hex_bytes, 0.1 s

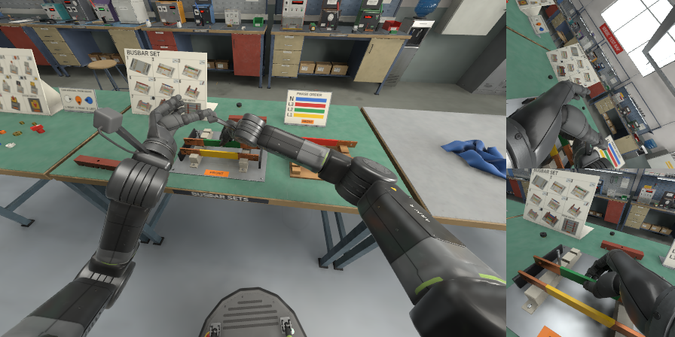R -116 410 512, -50 85 14, 1 -16 99, 1, tips 16 40 125, 21 56 126, 4 55 125, -13 52 122, -27 54 108. L -147 200 387, 62 -8 78, 78 -6 -62, 96, tips 15 12 123, 21 -106 124, 4 -106 125, -13 -107 122, -28 -104 102. Base. Camera 479, 0 74 67, 100 -1 0

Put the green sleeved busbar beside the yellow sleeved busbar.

7F280081B80980C806FF0800800800800800800800800800800800800800800800800800800800800800000800800800800800800800800800800800800800800800800800800
